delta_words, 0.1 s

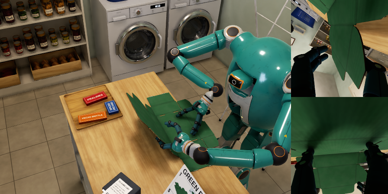R 216 1174 1150, -64 68 -36, 44 -5 -89, 126, tips 0 -75 146, 12 74 147, -12 74 147. L 87 1058 982, -62 20 76, -59 52 -62, 61, tips 0 41 145, 12 -38 146, -12 -37 147. Base. Camera 2044, 0 65 76, 100 0 0

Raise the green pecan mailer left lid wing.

R right 1 down 11 away 3 tipright 1 close 1t500501500i500499500m500500500 L right 32 up 17 away 13 tipnear 2 cw 1 tipleft 6 close 4t500496500i500500500m500500500 B500500500
